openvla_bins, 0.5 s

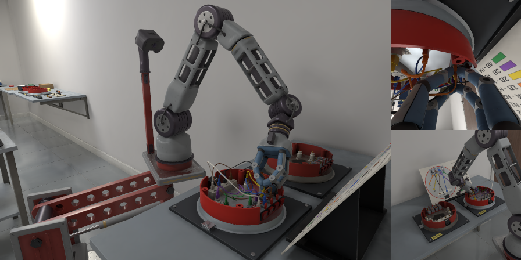R 192 145 694, -34 84 -43, 80 2 -60, 2, tips 19 -10 148, 18 8 148, -18 5 147, -18 -4 147. Base. Camera 414, -2 -96 -27

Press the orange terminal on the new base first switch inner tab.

128 128 128 128 128 128 0 127 127 128 128 133 129 128 132 135 128 124 135 128 128 128
